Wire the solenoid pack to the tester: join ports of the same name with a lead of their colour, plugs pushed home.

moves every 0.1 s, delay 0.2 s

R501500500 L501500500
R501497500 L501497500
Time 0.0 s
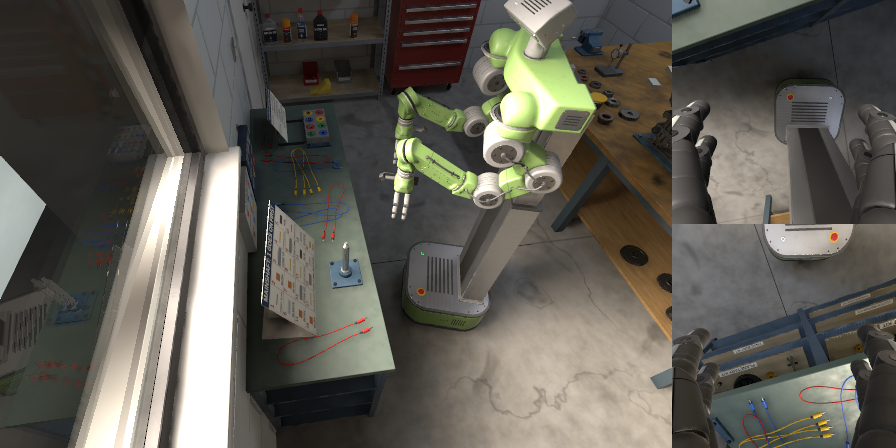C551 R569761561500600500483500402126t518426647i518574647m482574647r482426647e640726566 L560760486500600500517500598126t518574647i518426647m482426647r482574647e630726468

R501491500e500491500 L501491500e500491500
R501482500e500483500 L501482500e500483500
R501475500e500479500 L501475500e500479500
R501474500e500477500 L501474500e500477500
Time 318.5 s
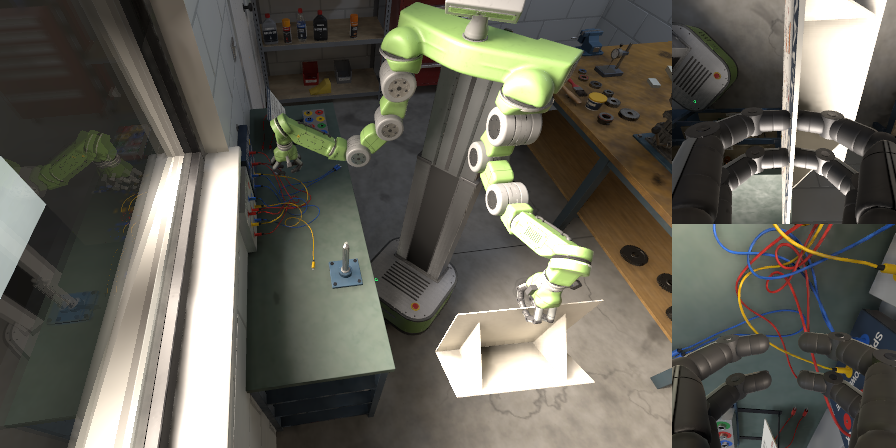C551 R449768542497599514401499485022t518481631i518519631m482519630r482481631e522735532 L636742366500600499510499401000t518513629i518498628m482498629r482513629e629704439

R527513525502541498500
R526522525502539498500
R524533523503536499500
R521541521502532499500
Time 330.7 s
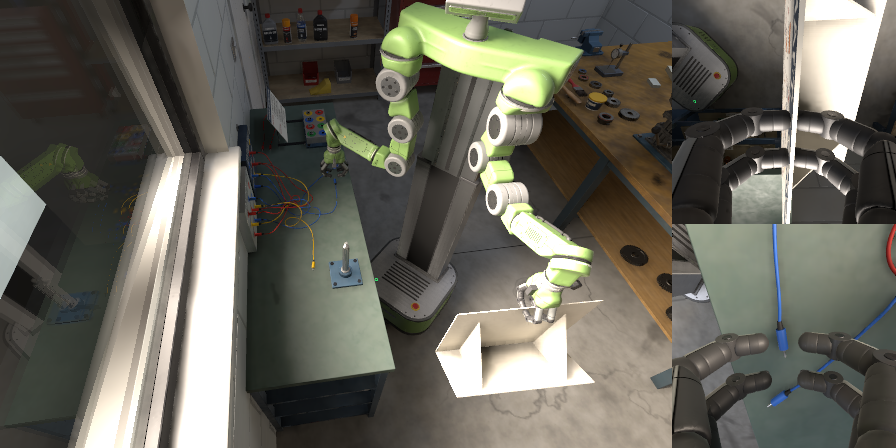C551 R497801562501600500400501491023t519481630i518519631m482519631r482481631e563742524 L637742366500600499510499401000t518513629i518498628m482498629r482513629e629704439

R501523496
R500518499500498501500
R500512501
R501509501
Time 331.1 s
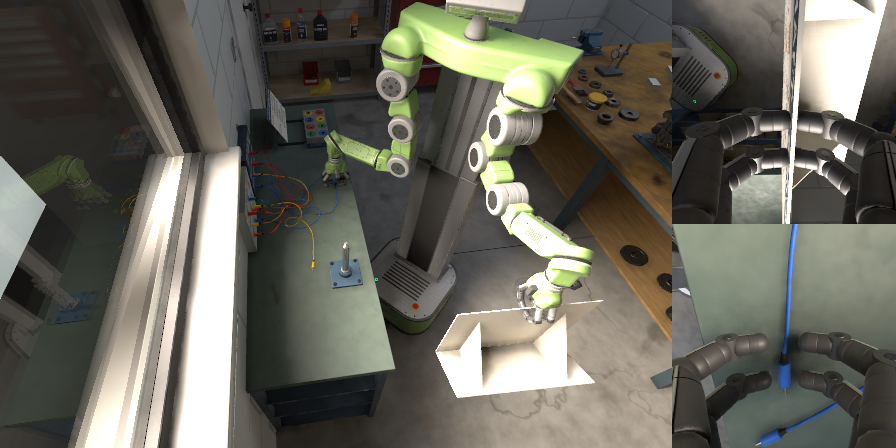C551 R498811560501600499401500484023t519481630i518519631m482519631r482481631e564742523 L637742366500600499510499401000t518513629i518498628m482498629r482513629e629704439

R500505501
R500504501
hold
hold
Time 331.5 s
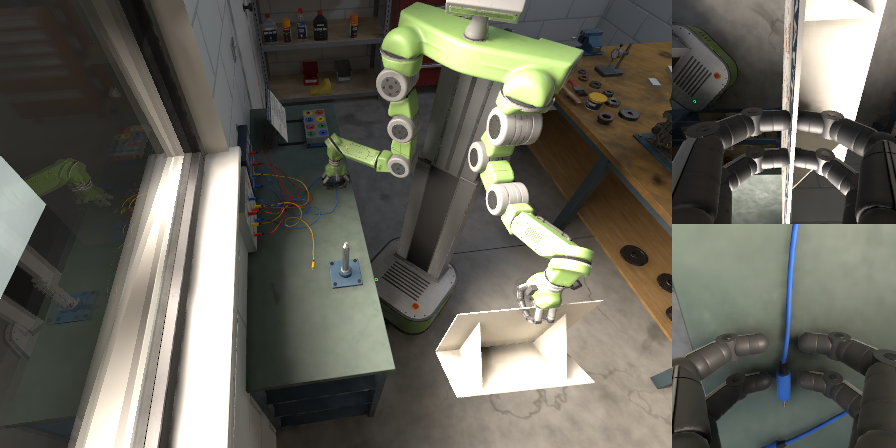C551 R498813560500600500401500484022t519481630i518519630m482519630r482481630e564742523 L637742366500600499510499401000t518513629i518498628m482498629r482513629e629704439

hold
Rt500502501i500498501m500498501r500502501
Rt500504501i500495501m500496501r500504501
Ri500495500m500496500
Rt500503500i500495500m500495500r500505500
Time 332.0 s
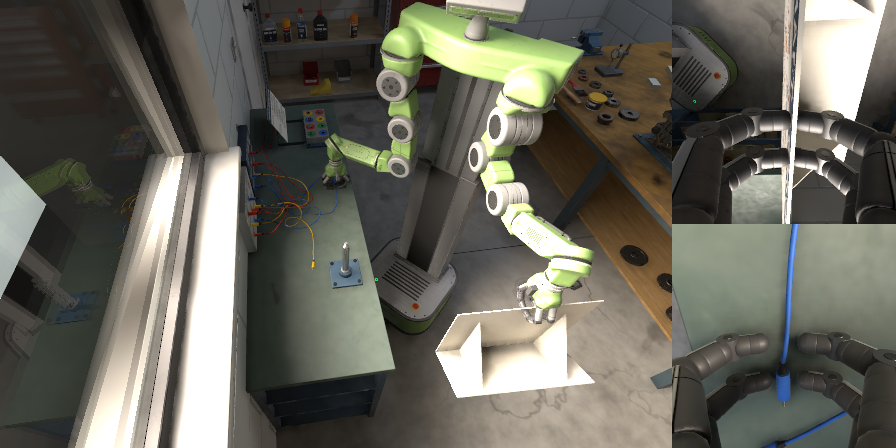C551 R498813560500600500401500484018t519483630i518517630m482517630r482483630e564742523 L637742366500600499510499401000t518513629i518498628m482498629r482513629e629704439

Rt500503500i500495500m500495500r500505500
Ri500495500
Rt500503501i500496501m500501501r500499501
Rt500503500i500496500
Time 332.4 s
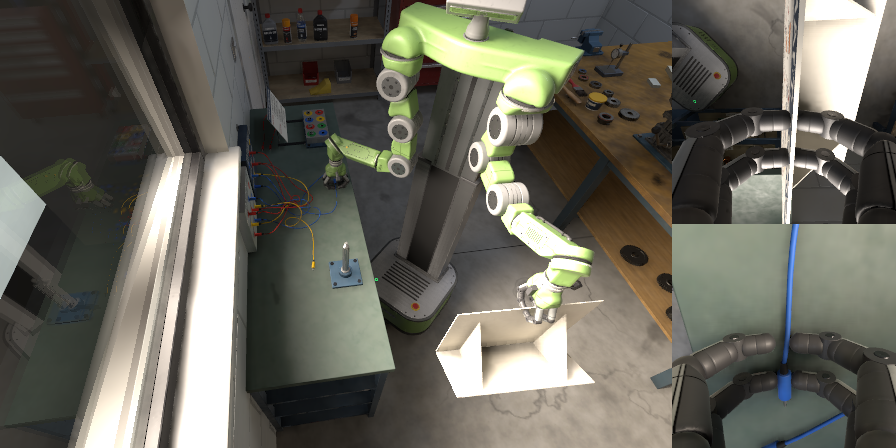C551 R498813560500600500401500484008t519487630i518511630m482513630r482487630e564742523 L637742366500600499510499401000t518513629i518498628m482498629r482513629e629704439

Rt500504500i500495500
Rt500504500i500495500
Ri500495500
Rt500504500i500495500
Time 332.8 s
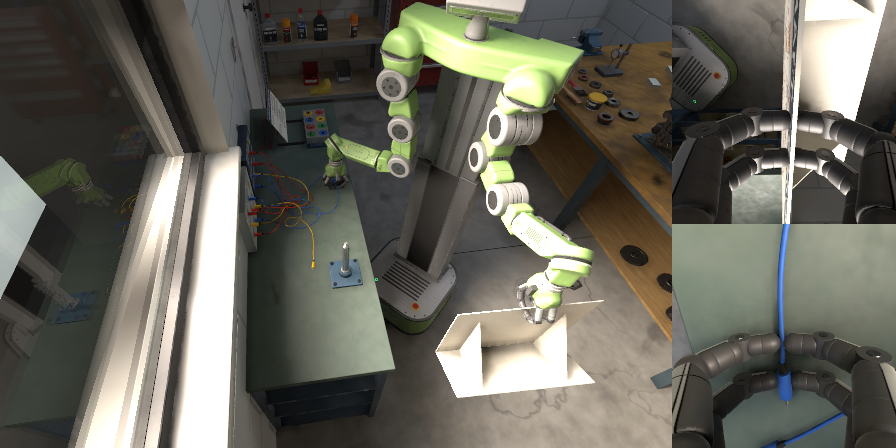C551 R498813560500600500401500484000t519491630i518507631m482513630r482486630e564742523 L637742366500600499510499401000t518513629i518498628m482498629r482513629e629704439

Rt500499500i500499500m500499500r500501500
Rt500508494i500487491m500486492r500513492
Rt500516487i500476480m500475482r500525482
Rt500521483i500469472m500470475r500531475
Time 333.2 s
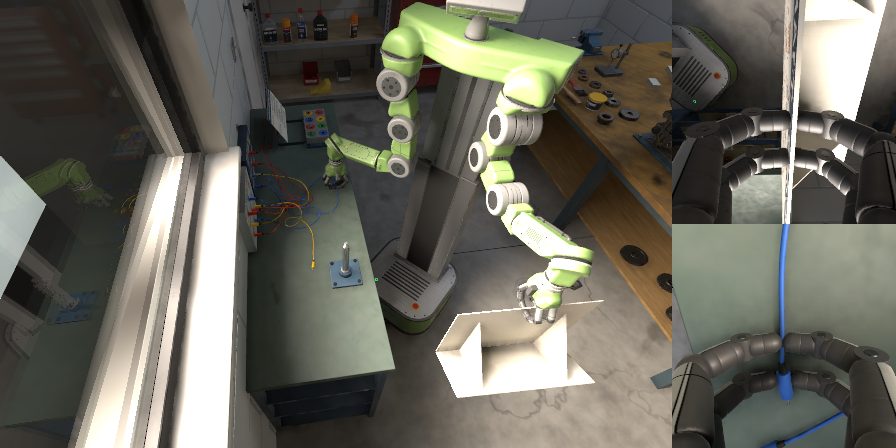C551 R498813560500600499401500484000t519491630i518506630m482512630r482488630e564742523 L637742366500600499510499401000t518513629i518498628m482498629r482513629e629704439

Ri500470474m500472477
Rt499518486r500529477
Ri500473476r500529478
hold
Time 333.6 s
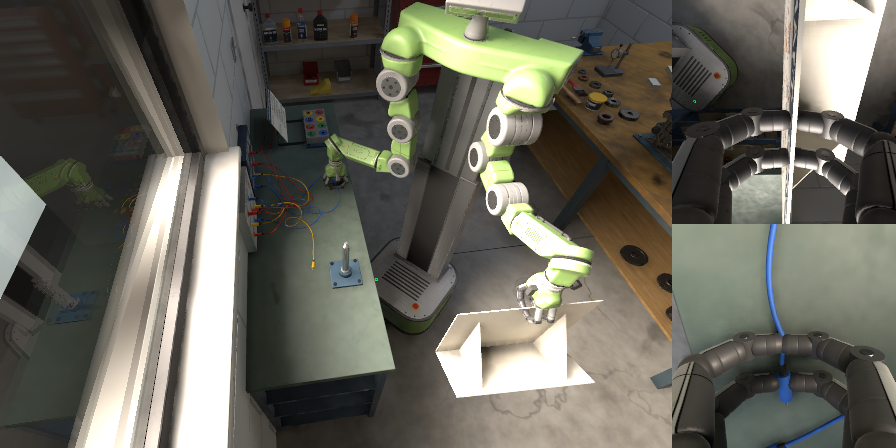C551 R498814560500600500401500484000t519494628i518504628m482510628r482489628e564742523 L637742366500600499510499401000t518513629i518498628m482498629r482513629e629704439

Ri500473476m500471478
R500500501
R500497501t501518486
R500493501
R500485501i500472475
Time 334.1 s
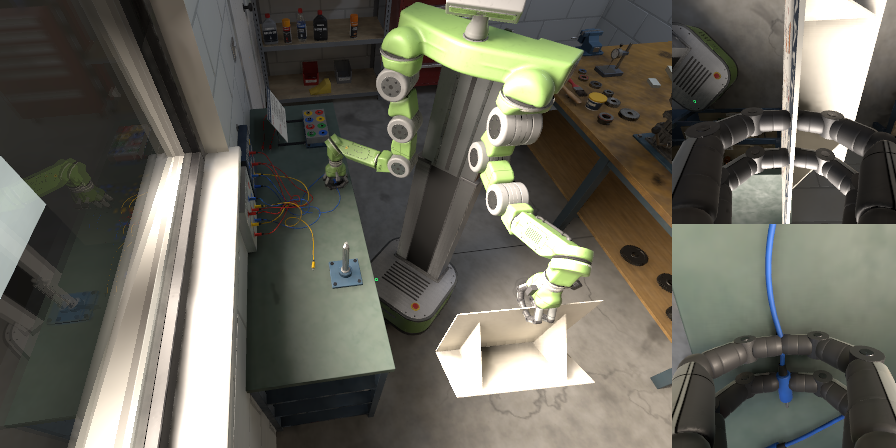C551 R498813560500600499401500484000t518494628i518504628m482510628r482489628e564742523 L637742366500600499510499401000t518513629i518498628m482498629r482513629e629704439

R500476501
R500465501
R500455501
R500447501
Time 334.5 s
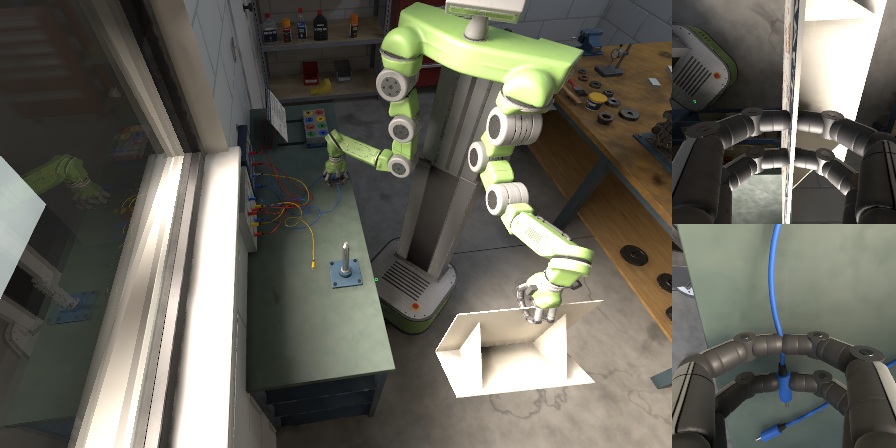C551 R498804560500600500401500484000t519494628i518503628m482510628r482489628e565741523 L637742366500600499510499401000t518513629i518498628m482498629r482513629e629704439

R500442501500500499500
R499444500500499499500
R497448499
R490454496499494500500
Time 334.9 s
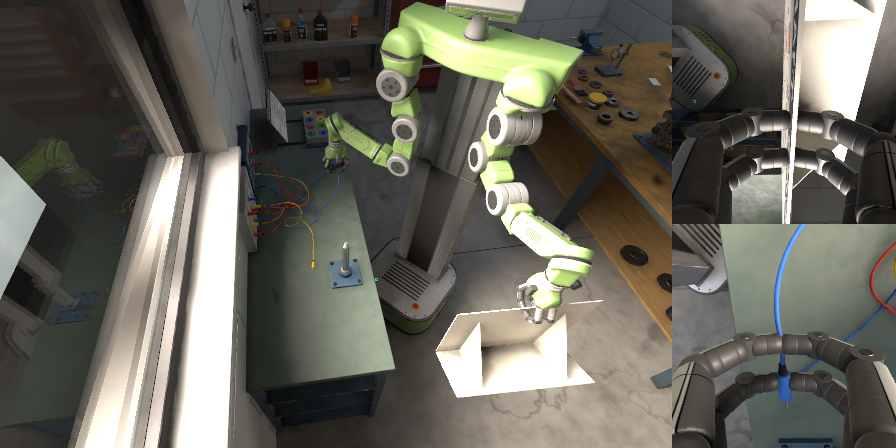C551 R498781560500600500401500483000t519494628i518503628m482510628r482489628e563740524 L637742366500600499510499401000t518513629i518498628m482498629r482513629e629704439

R481461490500488500500
R471472483500480499500
R462483476500474499500
R454491472500469501500
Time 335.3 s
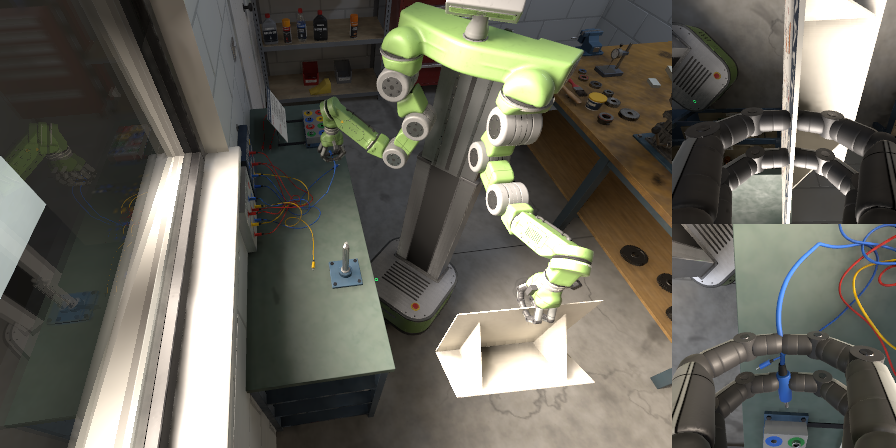C551 R489764554501600501407501463000t519494628i518503628m482510628r482489628e557731528 L637742366500600499510499401000t518513629i518498628m482498629r482513629e629704439

R449496469501466502500
R447499467501464502500
R446499467500464501500
R446499467500464502500
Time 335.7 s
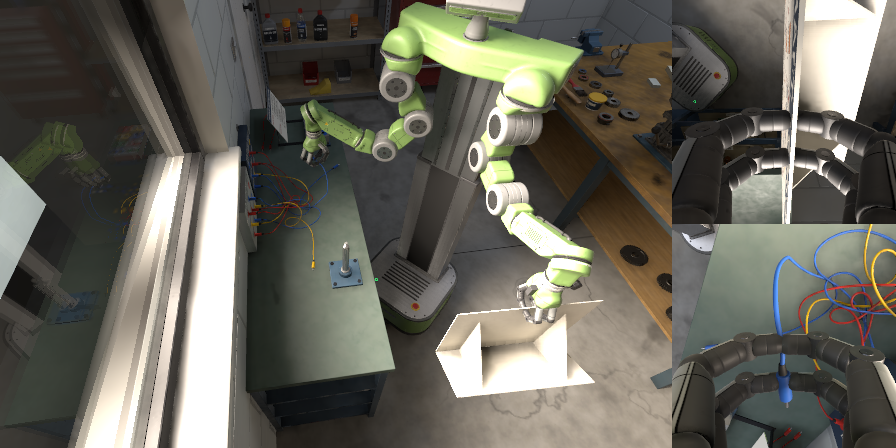C551 R471763542500600502430501429000t519494628i518503628m482510628r482489628e543728532 L636742366500600499510499401000t518513629i518498628m482498629r482513629e629704439

R447499467500464502500
R449500467499464503500
R450501469499465503500
R455508473499469503500
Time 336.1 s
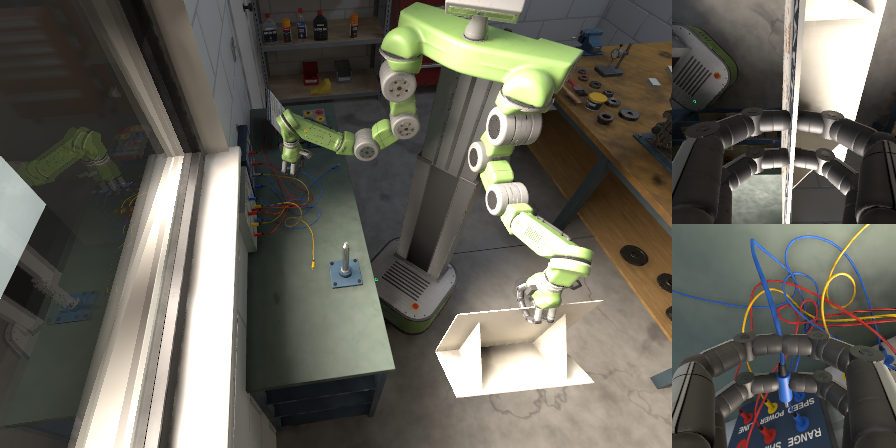C551 R447764527498600501480501402000t519494628i518503628m482510628r482489628e524726530 L636742366500600499510499401000t518513629i518498628m482498629r482513629e629704439

R463517478499475502500
R473528485499483502500
R481535491499490502500
R489535496500495502500
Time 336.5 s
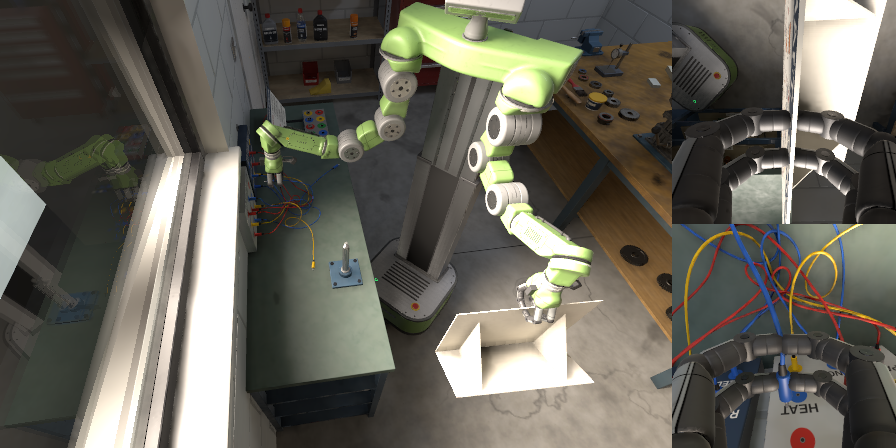C551 R435770518497600500510501400000t519494628i518503628m482510628r482489628e511725527 L636742366500600499510499401000t518513629i518498628m482498629r482513629e629704439

R493530499
R495522501
R496513501
R498506501
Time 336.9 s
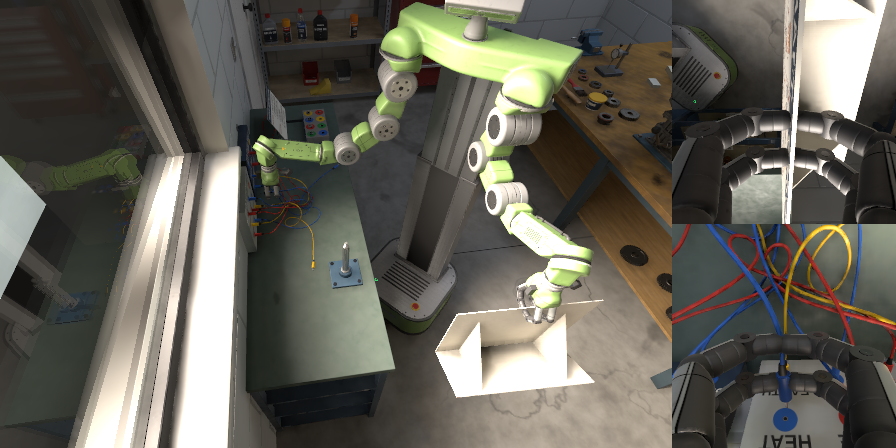C551 R431783517496600500514501401000t519494628i518503628m482510628r482489628e509728526 L636742366500600499510499401000t518513629i518498628m482498629r482513629e629704439

hold
hold
hold
hold
hold
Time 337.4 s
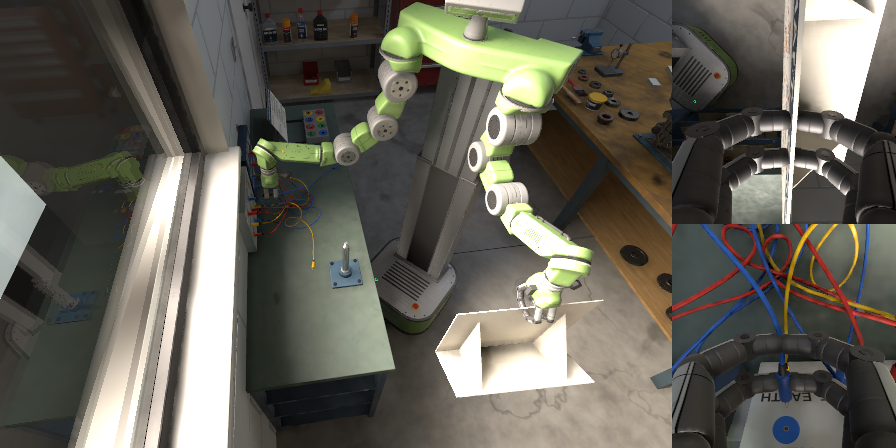C551 R430785517496600500514501401000t519494628i518503628m482510628r482489628e509728526 L636742366500600499510499401000t518513629i518498628m482498629r482513629e629704439

hold
R501498501
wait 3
R496499500499502500500
R491499498499504500500
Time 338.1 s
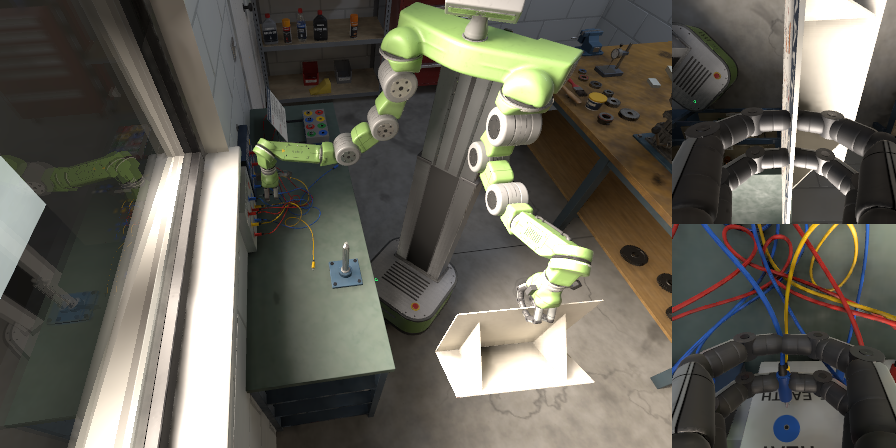C551 R430784517496600500514501401000t519494628i518503628m482510628r482489628e509728526 L636742366500600499510499401000t518513629i518498628m482498629r482513629e629704439

R488499498499505500500
R489500498499504500500
R491500499
R493500499500501501500
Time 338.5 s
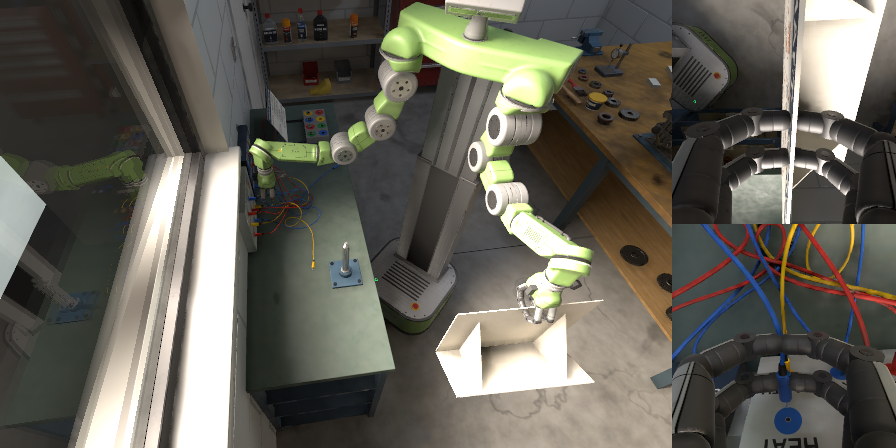C551 R426784516496600499508500400000t519494628i518503628m482510628r482489628e505726526 L636742366500600499510499401000t518513629i518498628m482498629r482513629e629704439

R494499500
R494498500
R495498500
R495498500
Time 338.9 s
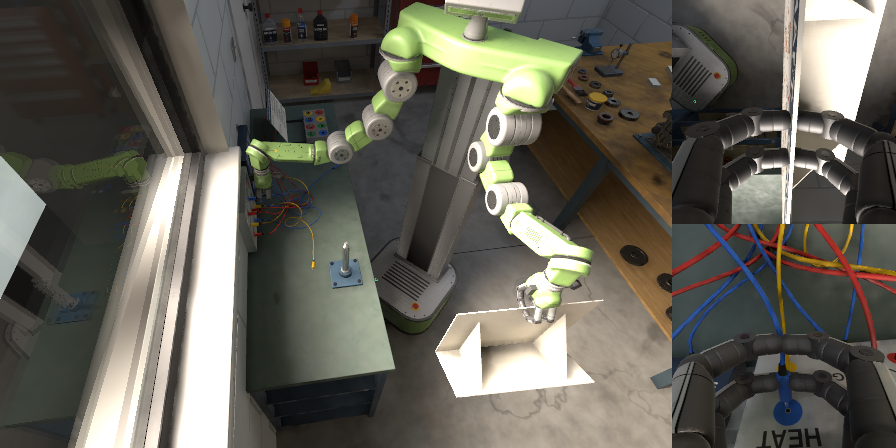C551 R423784516495600499507500400000t519494628i518503628m482510628r482489628e502725526 L636742366500600499510499401000t518513629i518498628m482498629r482513629e629704439

R495498500
R494498500m500471477
R494498500r500529477
R494498500
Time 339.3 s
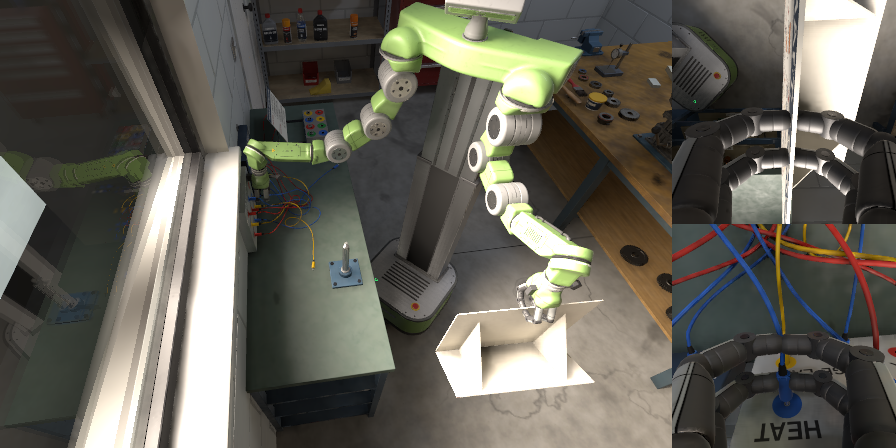C551 R420784515495600499507500400000t519494628i518503628m482510628r482489628e500723525 L636742366500600499510499401000t518513629i518498628m482498629r482513629e629704439

R493498500
R492497500
R491497500
R491497500
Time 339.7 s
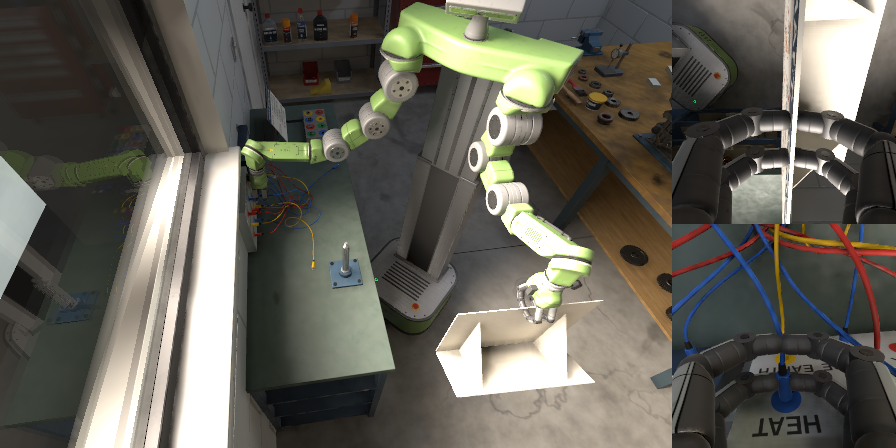C551 R419784515496600499507500400000t519494628i518503628m482510628r482489628e498722525 L637742366500600499510499401000t518513629i518498628m482498629r482513629e629704439

R492497500
hold
hold
R494497500
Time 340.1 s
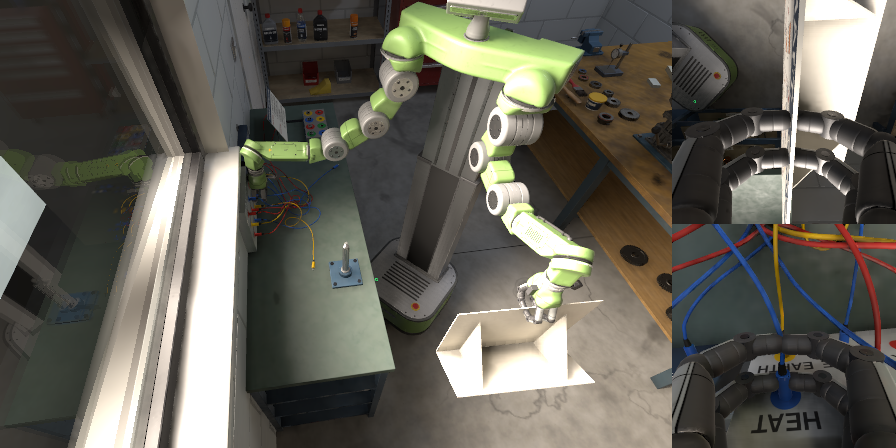C551 R419784515495600499507500400000t519494628i518503628m482510628r482489628e497721525 L637742366500600499510499401000t518513629i518498628m482498629r482513629e629704439

R498498501
R502498501
R503498501 Lt500490494m500517485
Rt499519485
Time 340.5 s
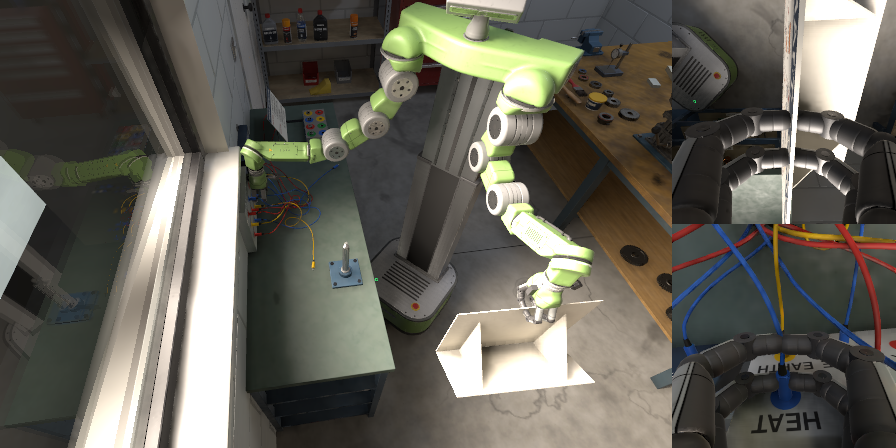C551 R419784515495600499507500400000t519494628i518503628m482510628r482489628e498722525 L636742366500600499510499401000t518513629i518498628m482498629r482513629e629704439

Rr500530477
R502498501
hold
Rt500516488i500476479m500474480r500526480
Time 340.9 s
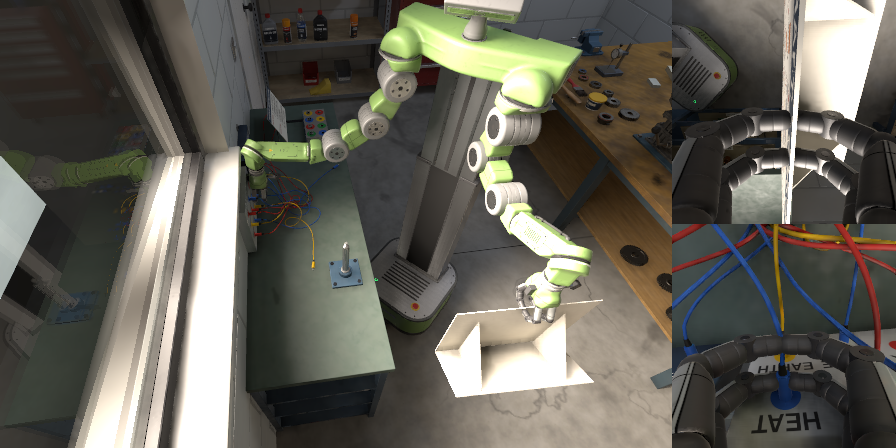C551 R419784515495600499507500400000t518494628i518504628m482510629r482489629e499722525 L636742366500600499510499401000t518513629i518498628m482498629r482513629e629704439

Rt500504496i500491492m500488492r500513492
Rt500491502i500510501m500504500r500497500
Rt500487502i500516502m500509502r500492502
Rt501486503i500517503m500510502r500491502
Rt501489502i500510502
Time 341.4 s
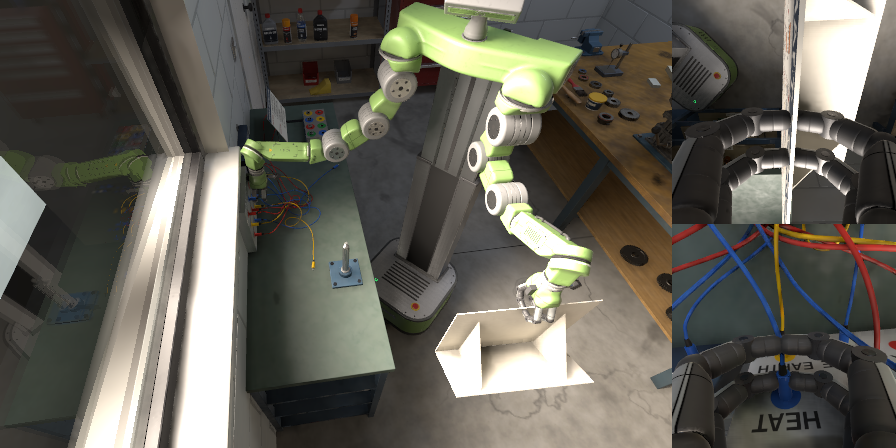C551 R419784515495600499507500400002t518490629i518508628m482512629r482487629e499722525 L636742366500600499510499401000t518513629i518498628m482498629r482513629e629704439

Rt500497500i500503500m500502500r500498500
Rt500502500
Ri500499500m500499500
Rt500502500
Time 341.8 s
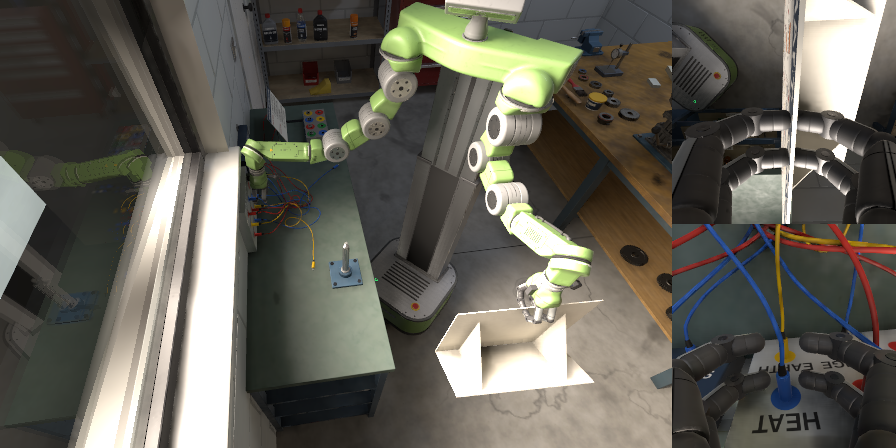C551 R419784515495600499507500400026t519478631i518520630m482520631r482480631e499722525 L636742366500600499510499401000t518513629i518498628m482498629r482513629e629704439

R501498501
R502495501
R503488501
R504479501
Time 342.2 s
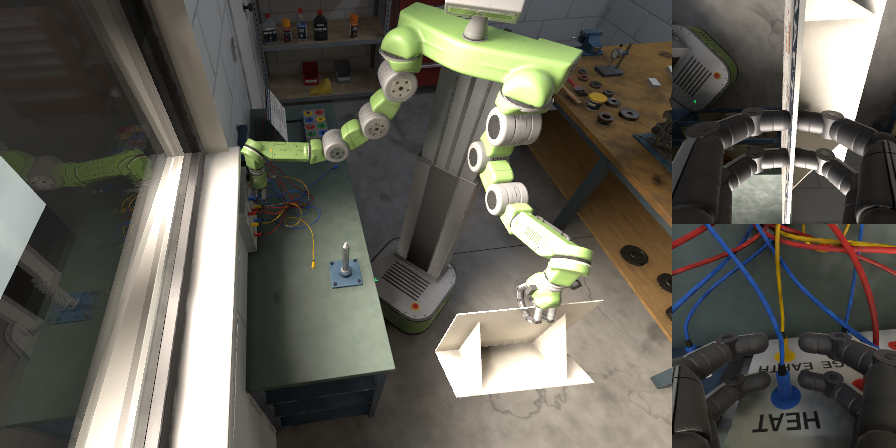C551 R419783515495600499507500400022t519481631i518519630m482519631r482480631e499722525 L636742366500600499510499401000t518513629i518498628m482498629r482513629e629704439

R506470503499502500500
R510464506499504499500
R514463512500510499500
R521468520500517499500
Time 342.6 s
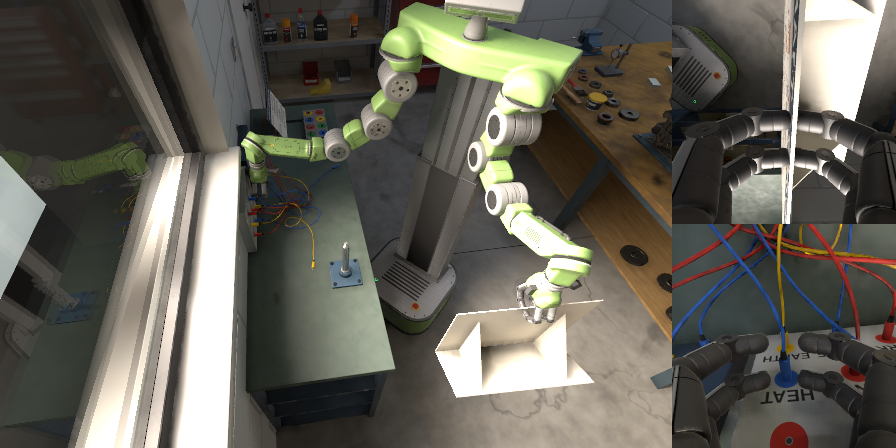C551 R422772516495600499505499400022t518481631i518519630m482519631r482480631e501722526 L636742366500600499510499401000t518513629i518498628m482498629r482513629e629704439

R530478529500526499500
R537488538500533499500
R542495543500538498500
R544499545500541498500
